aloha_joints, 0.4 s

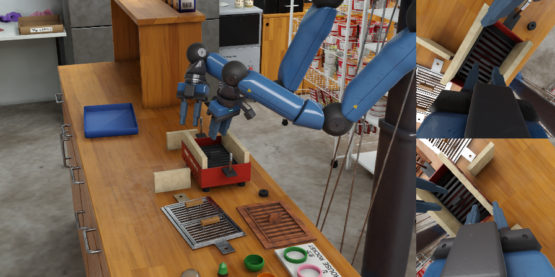R joints 17 17 108 26 -110 -54, 553 -263 160, 30 34 -89, 75 -66 1, 32. L joints -36 29 90 14 -103 -33, 502 -157 154, 7 -33 -94, -96 -26 2, 32. Torso joints 831. Base. Camera 1221 1281 839, -39 -83 -40, -90 43 0
[-0.632, 0.504, 1.562, 0.237, -1.799, -0.582, 0.34, 0.294, 0.296, 1.880, 0.454, -1.928, -0.936, 0.35, 0.831, 0.000, 0.000, 0.000]

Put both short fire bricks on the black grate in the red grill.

[-0.608, 0.661, 1.263, -0.011, -1.595, -0.032, 0.34, 0.422, 0.175, 1.965, 0.269, -1.746, -0.586, 0.35, 0.831, 0.000, 0.000, 0.000]
